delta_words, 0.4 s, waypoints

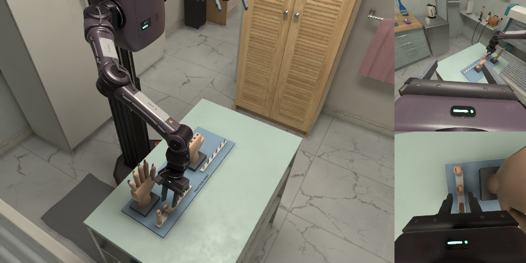R -108 1023 640, -19 94 -29, -84 0 54, 37. L 150 588 1316, 22 41 -89, -96 -5 -26, 110. Base. Camera 1107, 0 71 70, 100 0 0

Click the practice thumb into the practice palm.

R left 7 down 33 near 11 tipaway 0 L right 0 B500500500
